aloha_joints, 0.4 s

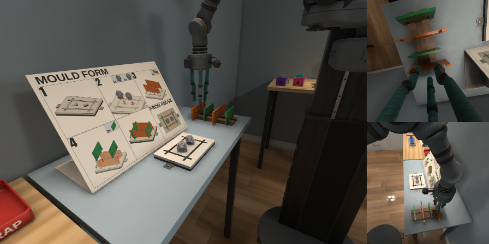R joints 71 26 54 95 -9 37 -47, 59 -549 89, 0 0 -100, 86 51 0, 41. Torso joints 865. Camera 768 -179 307, -77 -51 -39, -54 84 -3
[1.245, 0.451, 0.937, 1.654, -0.164, 0.642, -0.827, 0.32, 0.865]

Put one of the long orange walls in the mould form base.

[1.245, 0.453, 0.940, 1.655, -0.164, 0.635, -0.824, 0.32, 0.865]
